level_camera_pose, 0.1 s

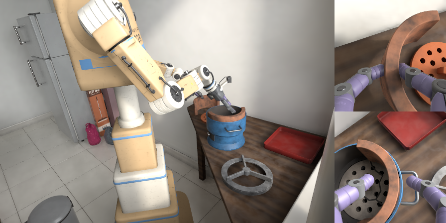R 247 444 907, 60 78 17, 7 16 -98, 42, tips 0 -30 146, 0 29 147. L 169 577 1385, 62 78 5, 34 -20 -92, 11, tips 0 15 145, 0 -12 145. Base. Camera 682, -5 43 90, 99 11 0
R562611477560578517507516402042t500500500i500500500 L542644596562578505534480408011t500500500i500500500 B500500500

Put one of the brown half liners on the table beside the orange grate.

R562611477560578517507516402043 L542649597562578505534479408000t500472484i500539474
